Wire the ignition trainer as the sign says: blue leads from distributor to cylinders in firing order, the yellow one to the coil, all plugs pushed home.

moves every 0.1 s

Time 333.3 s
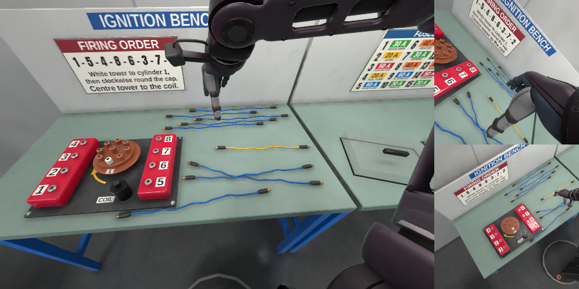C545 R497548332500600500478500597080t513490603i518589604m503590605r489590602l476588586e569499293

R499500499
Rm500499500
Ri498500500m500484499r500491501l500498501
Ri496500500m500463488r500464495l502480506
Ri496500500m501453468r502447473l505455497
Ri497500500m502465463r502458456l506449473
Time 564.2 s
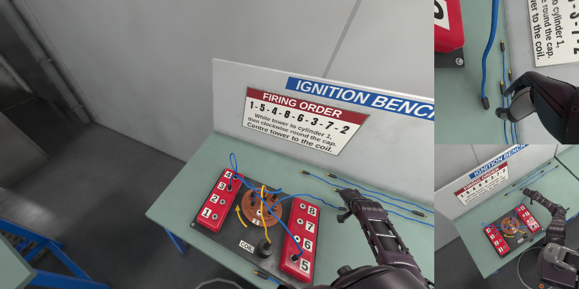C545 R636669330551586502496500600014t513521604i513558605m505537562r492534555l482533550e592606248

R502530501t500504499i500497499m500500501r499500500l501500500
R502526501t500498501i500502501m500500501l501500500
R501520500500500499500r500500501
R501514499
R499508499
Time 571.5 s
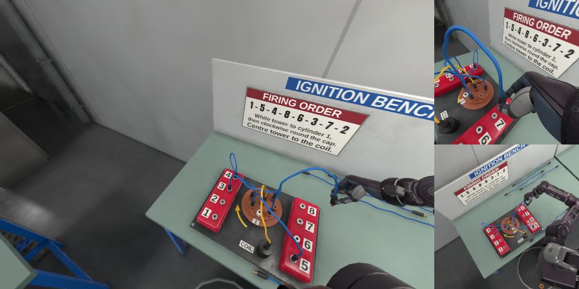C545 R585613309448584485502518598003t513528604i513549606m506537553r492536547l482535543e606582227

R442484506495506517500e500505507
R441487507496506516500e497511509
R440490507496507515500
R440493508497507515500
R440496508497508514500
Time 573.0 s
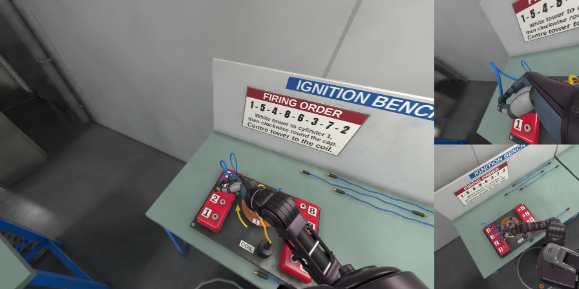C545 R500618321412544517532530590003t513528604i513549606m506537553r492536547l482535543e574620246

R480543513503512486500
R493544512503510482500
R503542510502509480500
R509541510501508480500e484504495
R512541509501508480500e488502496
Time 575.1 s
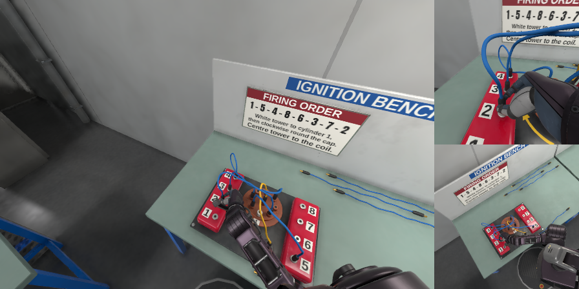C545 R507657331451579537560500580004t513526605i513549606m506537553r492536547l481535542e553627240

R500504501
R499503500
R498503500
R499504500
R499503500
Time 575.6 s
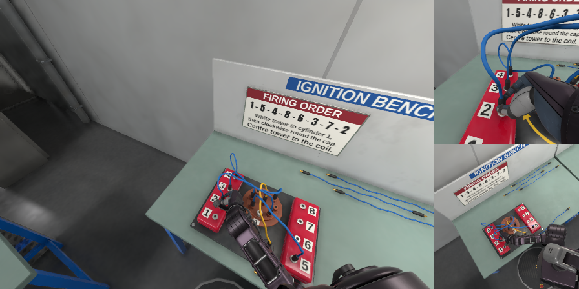C545 R507659331451579537560500580004t513526605i513549606m506537553r492536547l481535542e552627240

hold
hold
hold
hold
R499501500
R499502500t500514496
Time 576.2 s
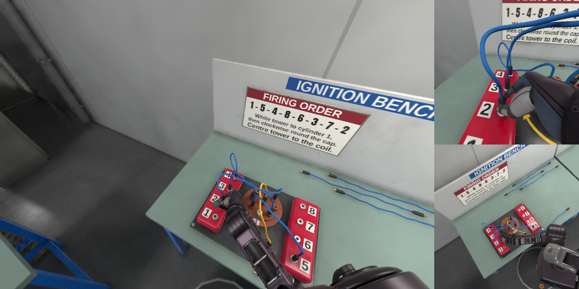C545 R507659331451579537560500580004t514526605i513549606m506537553r492536547l481535542e552627240

hold
Rt500515495
R498501500t501518494i503485494
Rt501520493i503482493
Rt502525490i504477490l500500501
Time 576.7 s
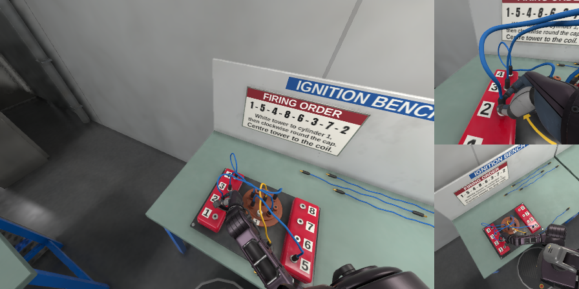C545 R507659331451579537560500580004t513526605i513549605m506537553r492536547l481535542e552627240

R499504500t503532484i506471484e504500503
R499507500t504534482i507469482e506500504
R499509500500500499500e504500503
R498510499t503533483
R498508500
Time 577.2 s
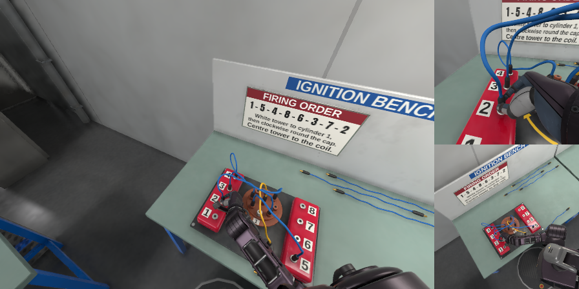C545 R507661331451578538561499580003t514527604i513549606m506537553r492536547l481535543e553627241

hold
hold
R499504500t501526489i505475488
R498502500t500509497i501491497
R498502500t500499500i500501500
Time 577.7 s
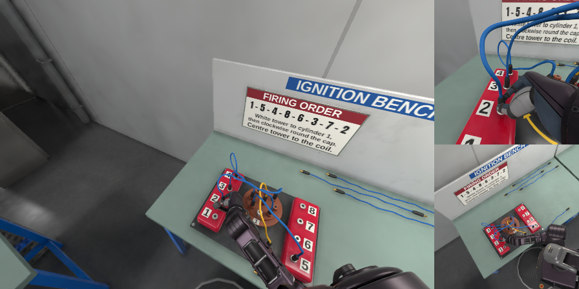C545 R507661331451579538561500580004t514526604i513549606m506537553r492536547l481535543e554627241

R498501500500500501500t500497500i500503500
R498494499503500505500t500497500i500503500
R499486498507499508500
R499487499506499506500
R499494499
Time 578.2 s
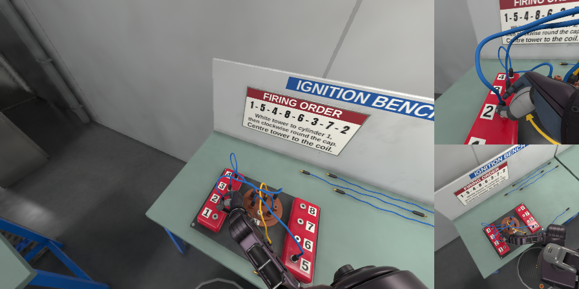C545 R506657331445572542560499580009t514523605i513553606m506537553r492536547l481535543e555627238

Rt499501500i499501500m500500503r500500503l501498502
Rm500499504r500499503l500499502
Rt499502500m500499507r500498506l501499505
R498499500t499501500m500500504r500499503
R497497500t499501500m499501503r500500503
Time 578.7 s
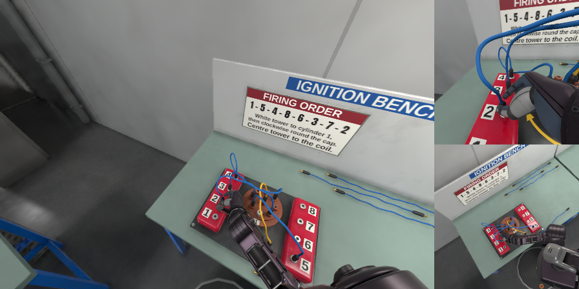C545 R506657331445572542560499580008t513525605i513554606m506536559r492534552l482533548e555627238

R496497501t499505500i501493500m499500504r500500503l500499503
R497500500
R498503500t500505500i501492499m500500502l500500501
R499504499t500505500i501492499
R500504500499500502500t500504499i501494498
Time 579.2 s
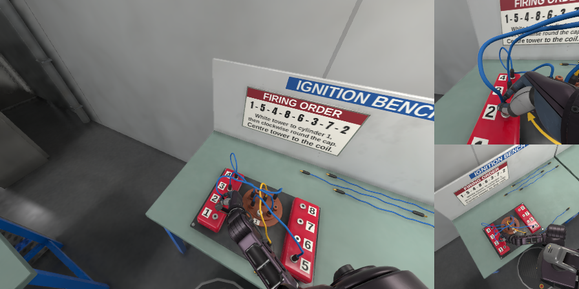C545 R506657331445572542560499580001t513528605i513547606m505537562r492534555l482533550e554627238

R502505501497500505500t500511497i502488496m500500498r500500499l500500499
R502505502496500505500t501517494i503482493m500500497r500500497l501500498
R501504502497500503500t501518494i503482493
Rm500500497l501500498
Rr500500498l501500498
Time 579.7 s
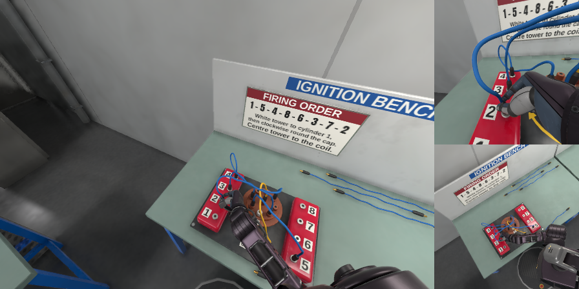C545 R506657331440570540560505580000t514528605i514545606m505537558r492534552l483533547e556626239

Ri503483493m500500497r500500498
R500504500499500500500t501522492i504480491r500500498l500500498
R501506501496500502500t502532485i506471483m500500497r500500498l500500498
R502509502493500505500t503536481i507467479r500500498
R502514502494500504500m500500498r500501498l500501498
R501519500t503536481m500501498e503499503
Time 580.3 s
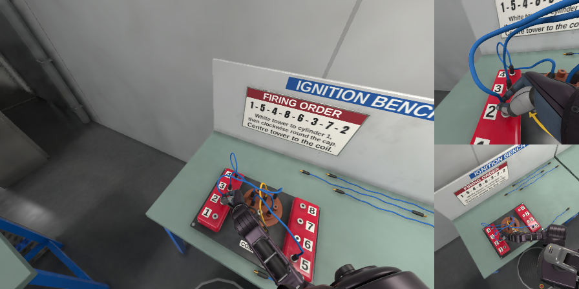C545 R507657332436568537559512580000t515528605i514544606m505537554r492534549l482533544e558626241

R499519499r500501499
hold
R499512499
R499508500r499501499l500501500
R499504500t501527487i504477487m500500502r499500501l500500501
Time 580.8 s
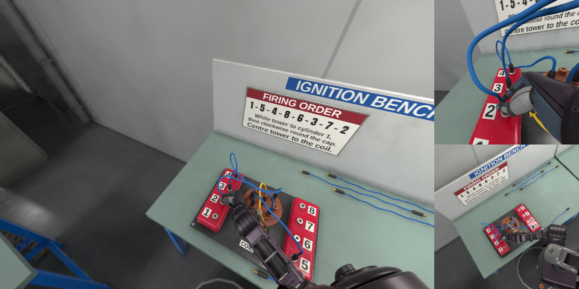C545 R507659333436568537559513580000t515528605i515543606m505538553r492535548l482534543e559626242

R499501500t499513496i501492496m500499506r500500503l500500503
R503499498498500499500t497493499i498514500m500500507r500497505l501499505
R509497495t498490499i498517499m500500505r500499506l500499504
R516494491t498490499i498517499m500500504l500499503
R517492489i499508500
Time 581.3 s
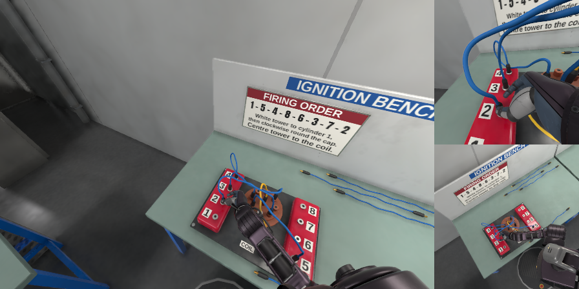C545 R510657330437569535559514579015t513520604i513559605m505537561r492534554l482533549e562625240

R512495492t500499500i500501500r500500501l500500501
R504498497
Ri500498500
hold
hold
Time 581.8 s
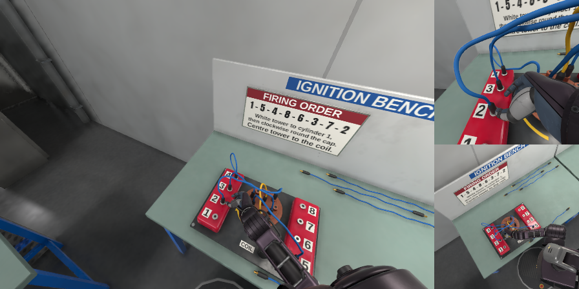C545 R513656328437569535559514579017t513519604i513560605m505537562r492534555l482533550e565624238

R492502503504497498500
R485503506507493496500
R480504508509490495500
R482504508508491495500
R488503505505494497500
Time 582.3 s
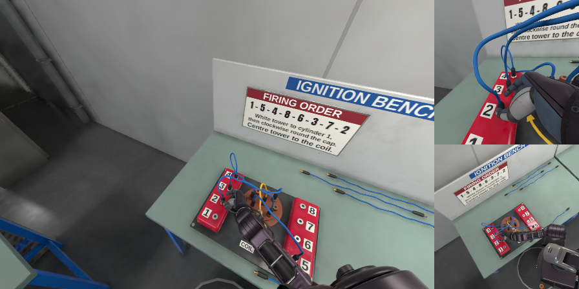C545 R507657331437569535551502586016t513519604i513560605m505537562r492534555l482533550e563625240

hold
hold
hold
hold
R499499499
R500497498t500504500i500496500
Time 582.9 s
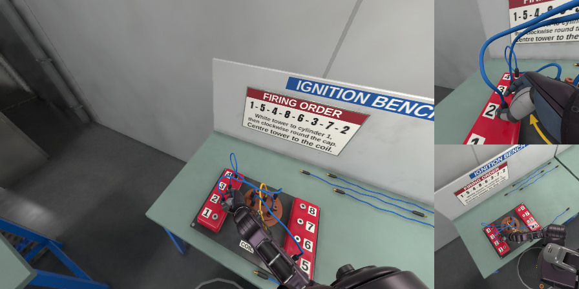C545 R506658331437569535549500587016t513519604i513560605m505537562r492534555l482533550e562625241

hold
Rt500504500i500496500
Rt500504500i500496500
Ri500496500
Rt500503500i500496500
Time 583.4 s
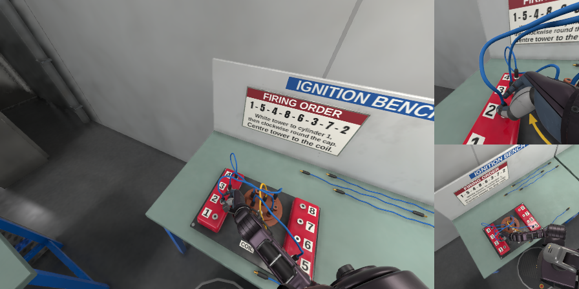C545 R506657331437569535549500587008t513525604i513554605m505537562r492534555l482533550e563625241

Rt499503500i500496500
Rt499504500i500496500
Rt500504500i501496500
Rt500504500i500496500
Rt500504500i500496500
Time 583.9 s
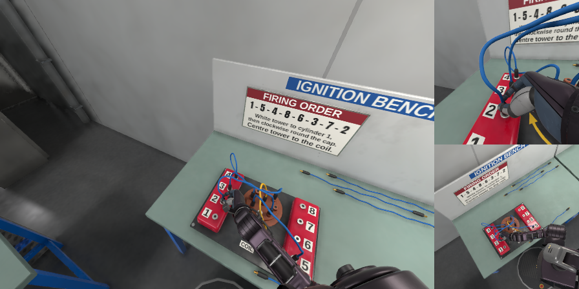C545 R506657331437569535549500587000t513530604i513548605m505537562r492534555l482533550e563625241

Rt500504500i500495500
Rt500505500i501495500
Rt500506500i501494499
Rt500508499i501493498
Rt500508499i500497499
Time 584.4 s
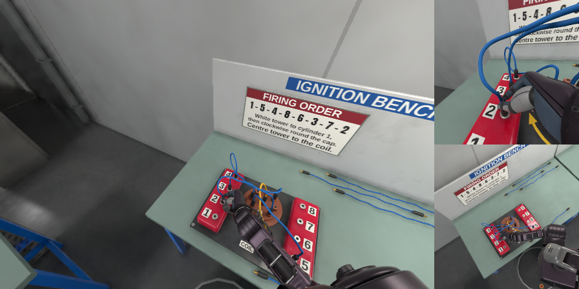C545 R506657331437569535549500587000t513531606i514546606m505537562r492534555l482533550e563625241

Rt501510497i502490497
Rt501515494i503483494m500500497r500500498l501500498
R499502501t502519492i504478491
Rr500500497
R498503500m500500497l501500498
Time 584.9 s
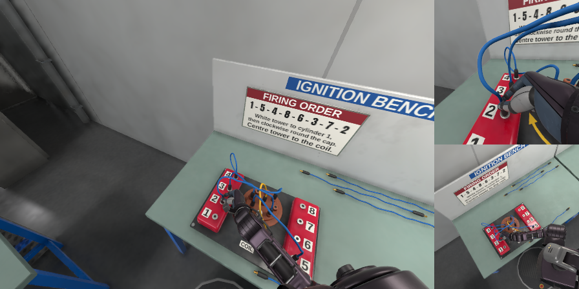C545 R506657331437569535549500587000t513531606i514546606m505537560r492534554l482533548e563625241

R498505500r500500498
R499506500m500500497r500500498l500500498
R499507500t501515495i503485495m500500497r500500498l500500498
R498507500t501513496i502487496r500501498l500501499
R498507500498500498500m501500500r500501499
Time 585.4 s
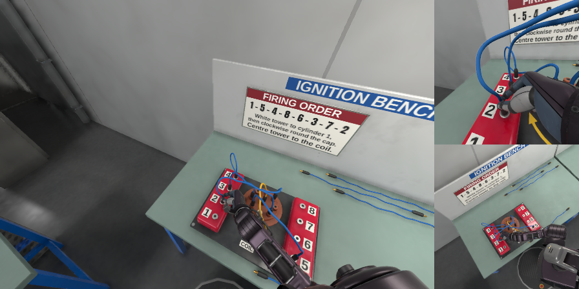C545 R507657331437569536549500587000t514531606i516545606m505537555r492534550l482533545e563625241

R497506501497500497500m500500501r500501500e502500507
Rm500500502e502500507
R498507501497500498500l500500501
hold
hold
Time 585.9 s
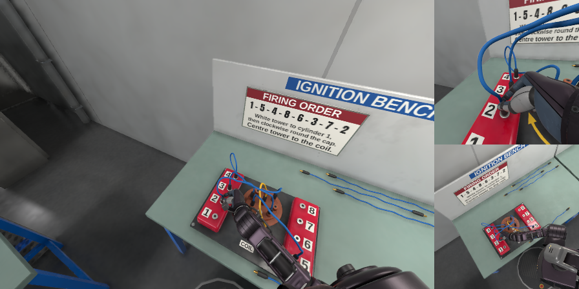C545 R506657331438571534549501587000t513530606i514545606m505537557r492534550l482534546e564624243

hold
R498510500m500500501r500500501
R498513500
R498516499
R498519499l500499501
R498520499m500500501
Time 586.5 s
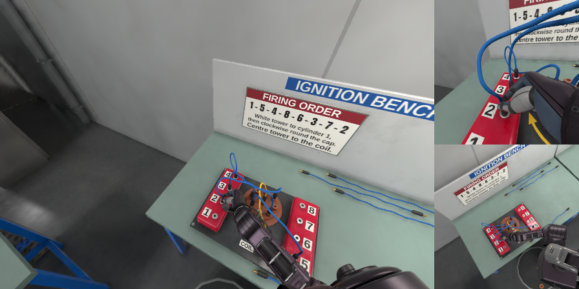C545 R506658332438570535549500587000t513530606i514545606m505537558r492534551l482534546e563625244

R497520499t500515495i502487495
R497517499t500514496i502488496
R497513500t500514496r500500501
R497510500t500509497i501494498m500500501l501500501
R498506500t499505498i500498499m500500503r500500502
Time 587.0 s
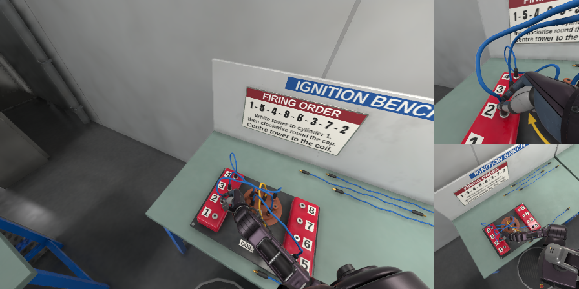C545 R506657332438570534549501587000t514530606i515545606m505537559r492534552l482533547e563625244

R502504498t499490499i498515500m500500504r500499503l500500501
R507502495t499489499i497519500l500500501
R513497492t498488498i498517497r500500502l500500501
R517492490t499495499i498506498l500500501
R512494492i499500500l500500501
